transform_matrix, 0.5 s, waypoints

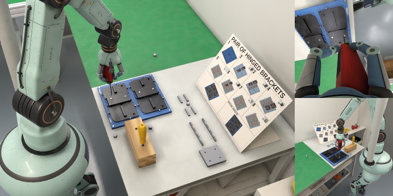R 272 215 989, -5 4 -100, -74 67 6, 34, tips 0 -19 144, 25 11 145, -27 12 145. Base. Camera 72 -754 1927, 24 63 -74, 93 -36 -1
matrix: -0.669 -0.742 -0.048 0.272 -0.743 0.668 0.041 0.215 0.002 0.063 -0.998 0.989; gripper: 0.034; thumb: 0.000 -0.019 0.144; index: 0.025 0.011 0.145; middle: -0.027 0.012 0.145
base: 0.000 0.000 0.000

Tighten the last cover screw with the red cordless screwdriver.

matrix: -0.665 -0.746 -0.037 0.267 -0.747 0.664 0.026 0.217 0.005 0.045 -0.999 0.976; gripper: 0.020; thumb: -0.001 -0.015 0.142; index: -0.012 0.005 0.125; middle: 0.013 0.004 0.122
